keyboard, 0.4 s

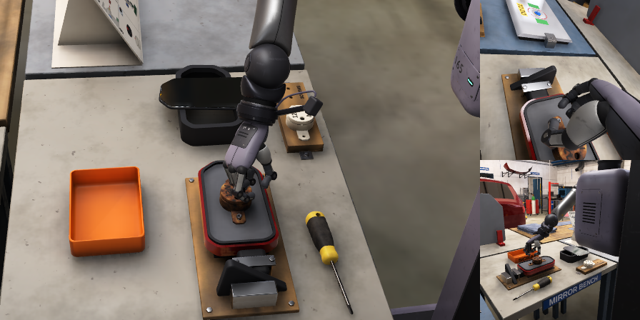R 79 859 881, 32 93 -16, -68 11 -72, 10, tips 14 23 91, 15 56 92, 5 37 62, -8 34 55. Base. Camera 969, 4 67 74, 100 -6 0

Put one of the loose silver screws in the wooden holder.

> a22 f17 s3 i8 e12 j15 x1 thumb 0 2 0
